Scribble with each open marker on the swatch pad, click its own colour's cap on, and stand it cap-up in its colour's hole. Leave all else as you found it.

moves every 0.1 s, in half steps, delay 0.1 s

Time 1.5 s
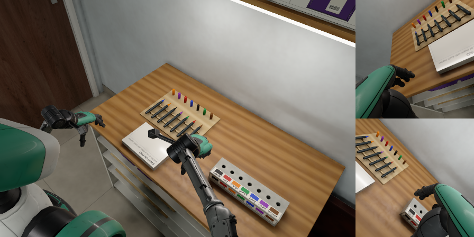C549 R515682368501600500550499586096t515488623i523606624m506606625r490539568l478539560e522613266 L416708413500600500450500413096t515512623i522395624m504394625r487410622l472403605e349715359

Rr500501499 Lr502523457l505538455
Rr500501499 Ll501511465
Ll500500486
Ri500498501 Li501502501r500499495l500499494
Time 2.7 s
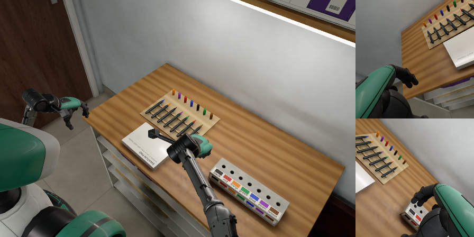C549 R515682368501600500550499586059t515509624i524582626m506585625r490540566l478539560e522614266 L400696423500600500450500413059t515491624i523418626m506416625r490460566l478461560e346711366

Rt500510500i500489500m500488500 L436454534t500490500i500512500m500512500e422444536
Rt500509500i500494500m500490500 L455462526t500491500i500506500m500507500e441454525
Rt500508500i500496500m500495500 L476478515t500492500i500504500m500505500e465470514
Rt500503500m500497500 L492490506t500497500m500504500
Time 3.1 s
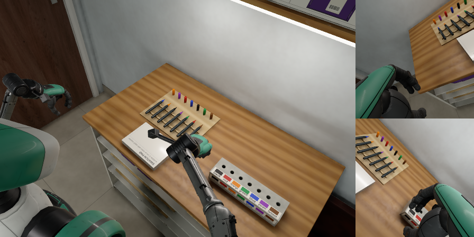C549 R514682369501600500550499586033t515522624i524569626m506570625r490540566l478539560e522614266 L387687430500600500450500413033t515478624i523432626m506430625r490460566l478461560e331701374

Rt500499500 Lt500501500m500501500
Rt500504499i500497499m500496499r500500499l501500499 Lt500496499i500503499m500503499r500500499l501500499
Rt500502500i500500499m500499500 Lt500498500i500500499m501501500r501500500
Lr501500500 B502502500
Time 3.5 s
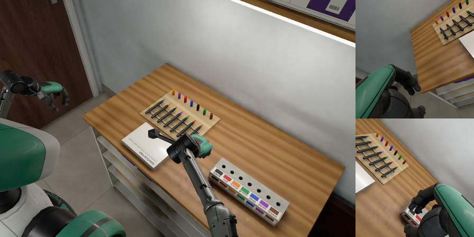C549 R515682368501600500550499586026t515525624i524566625m506566625r490540566l479539560e522613266 L386685431500600500450500413027t515475624i523434625m506433625r490460566l478461560e329699374

Ri500501500 Li500499500r500500501 B508506499
Rm500501500 Lr499500500 B516512498
Ri500500501 B524518496
B530523496
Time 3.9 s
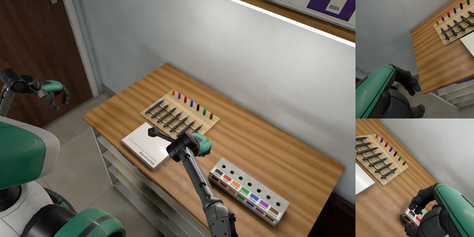C549 R514682371501600501551499586025t515527624i524566625m506566625r490540566l479539559e521613269 L386685433500600501450501413025t515473624i523433625m507433625r490460566l479461559e329699378

B535527495
B539530495
B541531494
B541531494
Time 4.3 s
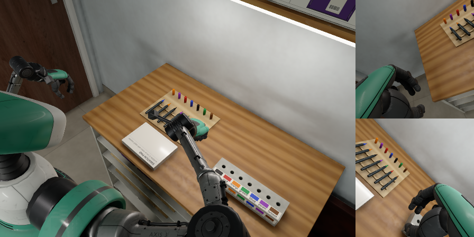C549 R513682388501600500552499586025t515527624i524567626m506567625r490540566l479539559e519614285 L385685452500600500449500414025t515473624i523434625m507433625r490460566l479461559e328699397

B539530494
B536528495
B531524496
B525519497
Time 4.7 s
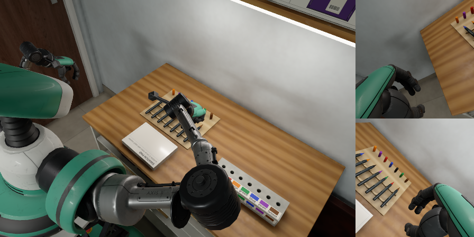C549 R512682407501600500553500585025t515527624i524567626m506567625r490540566l479539559e516613304 L386686474500600500447500415025t515473624i523434625m507433625r490460566l479461559e327699419

L500496496 B518514498
B510507499
hold
hold
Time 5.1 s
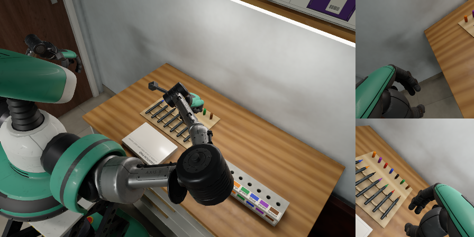C549 R512682417501600500554500584025t515527624i524567626m506567625r490540566l479539559e515613313 L385686484500600500447500415025t515473624i523434625m507433625r490460566l479461559e326699430

hold
hold
hold
hold
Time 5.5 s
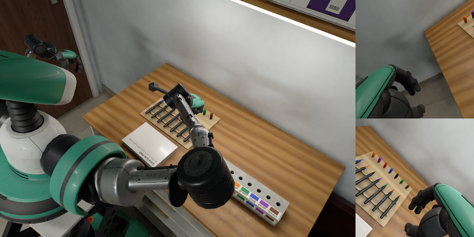C549 R512682416501600500554499584025t515527624i524567626m506567625r490540566l479539559e515613313 L386685483500600500447500415025t515473624i523434625m507433625r490460566l479461559e326699429

R500508500e501506502 L500508500e496506502
R502522499e504520503 L501520497e495518503
R502538499498500501500e506540504 L500538500498500501500e494532505
R501548502e508552503 L502550504e493542503
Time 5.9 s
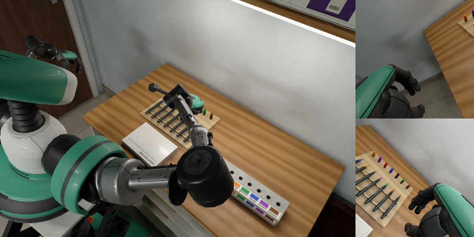C549 R512684416501600500554499584025t515527624i524567626m506567625r490540566l479539559e515615314 L386688483500600500447500415025t515473624i523434625m507433625r490460566l479461559e326701429

R499558503e511556504 L502560504e491548500
R501552502e510558502 L500552500e495548503
R500548500500500500500e509558500 L499546498e498548505
R499544498e509560500 L500542500500500500500e500546509
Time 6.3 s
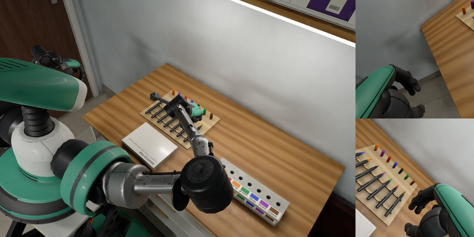C549 R512696417500600500554500584025t515527624i524567626m506567625r490540566l479539559e517626315 L386699484499600499447499415025t515473624i523434625m507433625r490460566l479461559e324710429

R500542500e510560498 L498542501e500546509
R500540500e510560498 L500540500e501546511
R500540500e510562498 L500538500e501546511
R500540500e510562498 L500540500e501544511
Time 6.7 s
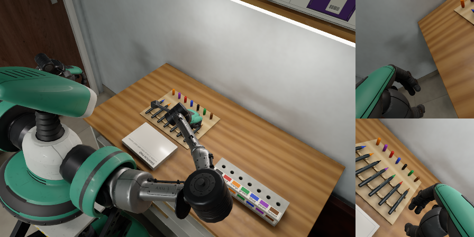C549 R512705416500600500554500584025t515527624i524567626m506567625r490540566l479539559e519639314 L386708484499600499447499415025t515473624i523434625m507433625r490460566l479461559e324720431

R500538500e510564498 L499538498e499544512
R499538498e510568498 L499538498e499546512
R497534499e509568496 L497534499e501544515
R499524498e509570496 L499526498e501540522
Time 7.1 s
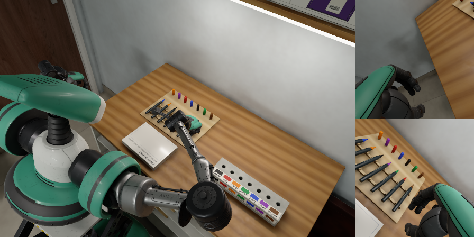C549 R512714416500600500554500584025t515527624i524567626m506567625r490540566l479539559e521653314 L386717484499600499447499415025t515473624i523434625m507433625r490460566l479461559e324730433

R499510498502500499500e505552496 L499512498502500499500e499526521
R499498498 L499500498e496508511
L497494499
hold
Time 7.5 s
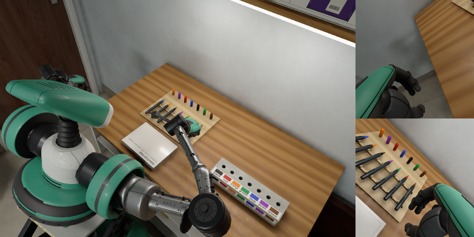C549 R512716416500600501554499584025t515527624i524567626m506567625r490540566l479539559e522664312 L386720483500600500447500415025t515473624i523434625m507433625r490460566l479461559e324735437

hold
hold
hold
R504500498
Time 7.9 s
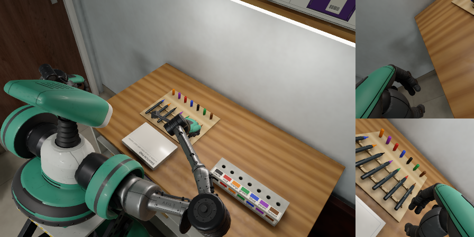C549 R512716416500600501554499584025t515527624i524567626m506567625r490540566l479539559e522663312 L385720483500600500447500415025t515473624i523434625m507433625r490460566l479461559e324735437

R509496496501502502500
R514492493504504503500e500520487
R518490492504504505500e500528480
R518490492505504506500e500536482
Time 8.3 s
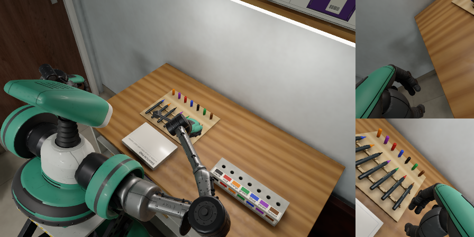C549 R513715415499600502555499583025t515527624i524567626m506567625r490540566l479539559e522666311 L385720483500600500447500415025t515473624i523434625m507433625r490460566l479461559e324735437

R516490492504502509500e504550485
R515490495505500511500e506558489
R508492498505498511500
R500492504506492513500e512566507
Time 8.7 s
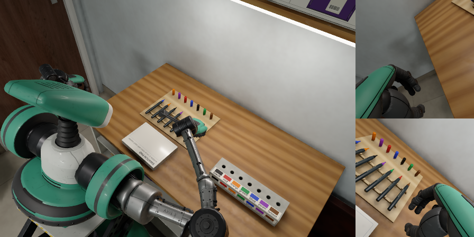C549 R517713414493600505556499583025t515527624i524567626m506567625r490540566l479539559e523676307 L385720483500600500447500415025t515473624i523434625m507433625r490460566l479461559e324735437

R488492512506488513500e513572518 Le498498496
R479490521505482511500e515570533
R465488530504476509500e518564549
R457484536503470507500e519558560
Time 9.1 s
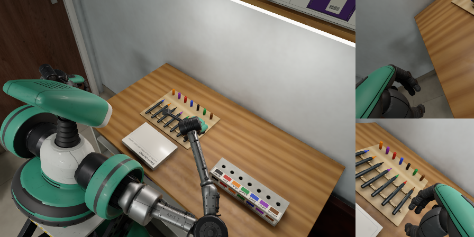C549 R515711416484598509549500587025t515527624i524567626m506567625r490540566l479539559e525690311 L385720483500600500447500415025t515473624i523434625m507433625r490460566l479461559e323735436

R447482538504466505500e517546569 L500500500
R441478539503464501500e516532576
R436476537501462497500e515520579
R435474535501462493500e510508579
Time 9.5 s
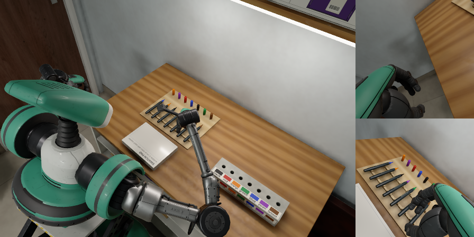C549 R504708424479598506528500596025t515527624i524567626m506567625r490540566l479539559e529700325 L386720483500600500447500415025t515473624i523434625m507433625r490460566l479461559e324735437

R437478530500464491500e508498574
R443478524499468489500e505490568
R450482517499472487500e504488560
R458484513499476489500e501486550
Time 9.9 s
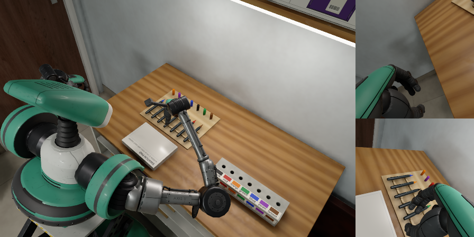C549 R491703430484599501502500600025t515527624i524567626m506567625r490540566l479539559e531700341 L385720483500600500447500415025t515473624i523434625m507433625r490460566l479461559e323735436

R467488509498482492500e500486538
R478492506499488494500e498488525
R488494503500494496500
hold
